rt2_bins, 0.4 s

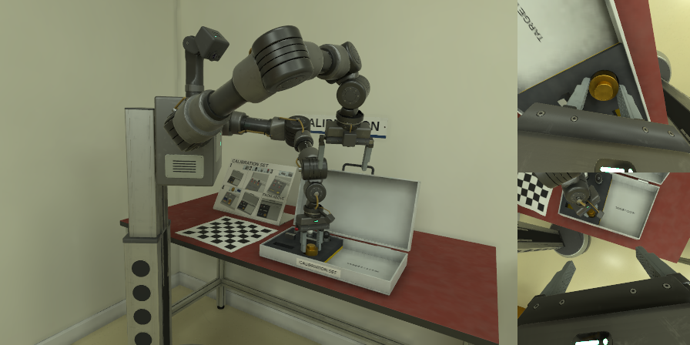R 499 -275 401, 3 34 -94, 100 -9 0, 110. L 471 -60 65, 0 0 -100, -96 -28 0, 49. Base. Camera 231 -1227 553, 4 98 -19, 100 -3 3

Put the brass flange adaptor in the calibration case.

0 128 128 128 128 128 128 0 128 128 123 128 128 128 111 128 128 128
